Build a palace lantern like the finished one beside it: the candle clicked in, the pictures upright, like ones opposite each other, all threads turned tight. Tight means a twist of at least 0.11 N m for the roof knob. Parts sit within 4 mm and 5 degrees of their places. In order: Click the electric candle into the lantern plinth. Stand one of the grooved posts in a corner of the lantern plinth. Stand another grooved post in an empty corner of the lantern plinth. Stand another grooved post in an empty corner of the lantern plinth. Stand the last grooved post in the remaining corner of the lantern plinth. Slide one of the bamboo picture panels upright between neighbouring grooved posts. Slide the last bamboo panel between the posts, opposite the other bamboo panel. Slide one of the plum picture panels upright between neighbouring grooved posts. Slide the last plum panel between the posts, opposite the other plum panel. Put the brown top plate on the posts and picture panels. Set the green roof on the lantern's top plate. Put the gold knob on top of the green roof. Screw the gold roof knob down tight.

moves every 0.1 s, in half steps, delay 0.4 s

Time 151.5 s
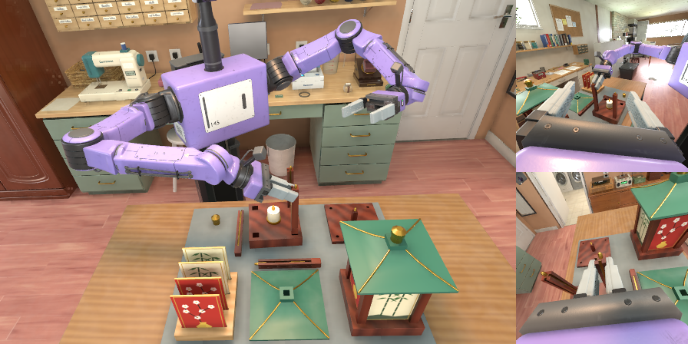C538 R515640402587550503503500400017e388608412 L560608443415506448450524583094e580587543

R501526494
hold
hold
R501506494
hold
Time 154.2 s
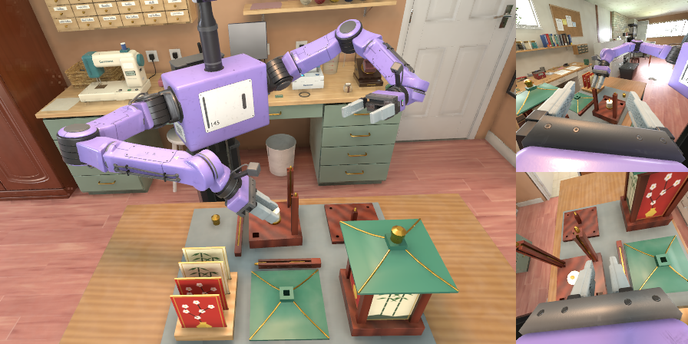C538 R500651392566575501501501400029e388604413 L560608443415506448450524583094e580587543

R484564467500502529500
R492550479
R499532487
hold
hold
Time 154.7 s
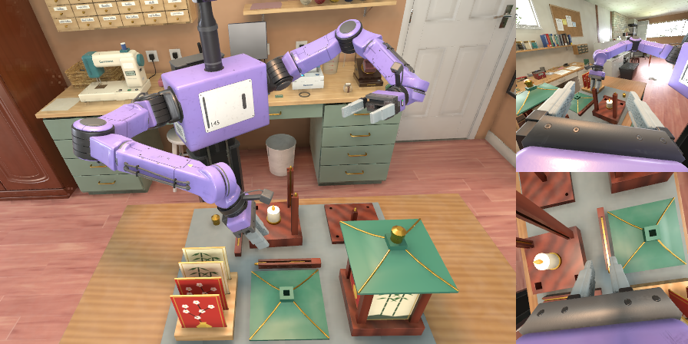C538 R493664382540592500498501400029e399601411 L560608443415506448450524583094e580587543

hold
hold
hold
hold
R503502497
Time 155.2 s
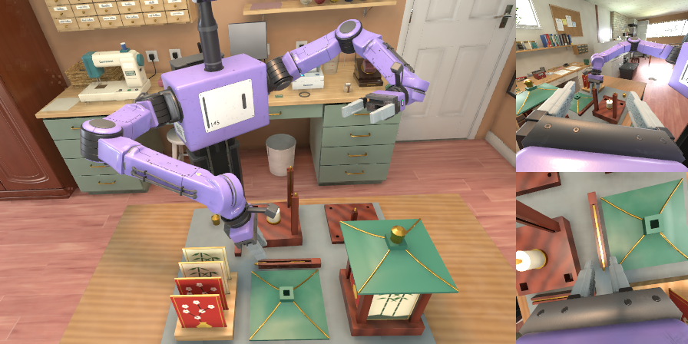C538 R492668381535594500498500400029e401602411 L560608443415506448450524583094e580587543

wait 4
R502514495499502502492
R504526495
R507542494
R509552495
R510554493
R508552493
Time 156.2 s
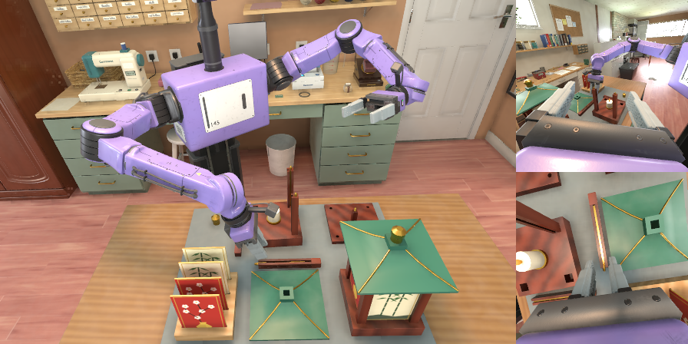C538 R493670381534594499498500400021e401602411 L560608443415506448450524583094e580587543

R507544494
R507534494
R504524495
hold
hold
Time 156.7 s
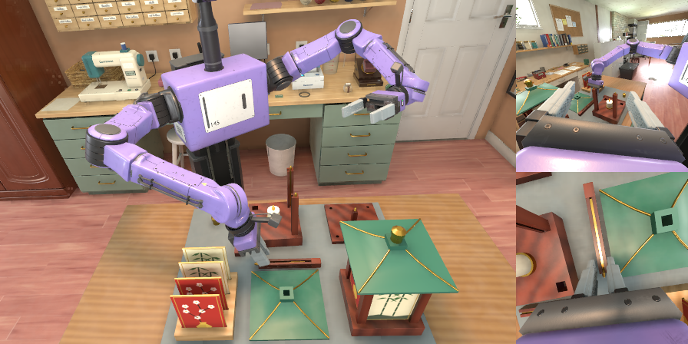C538 R494679381534594499497500400021e404606410 L560608443415506448450524583094e580587543

R502504495
hold
hold
R502502495500500500479
hold
hold
